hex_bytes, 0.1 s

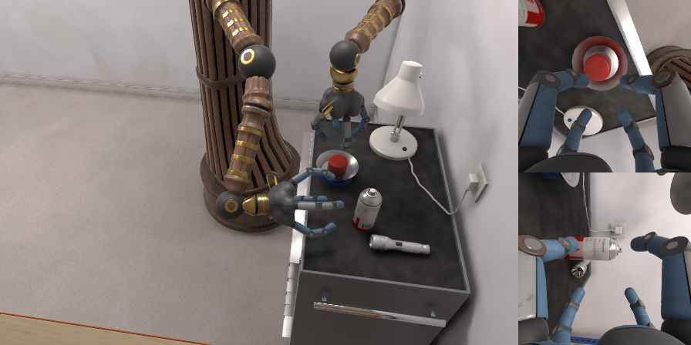R 197 922 731, 99 9 11, 14 -70 -70, 120, tips 0 -70 179, 70 0 179, 0 70 179, -70 1 178. L 255 886 977, 9 100 -2, -99 9 -11, 77, tips 0 48 179, 48 0 178, 0 -48 179, -49 0 178. Camera 2005, 0 74 68, 100 0 0

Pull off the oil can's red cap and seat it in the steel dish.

8168177AA8008008006238008008008008008008008008008008008007D27FC7BD8008008009B9800800800800800800800800800800800800
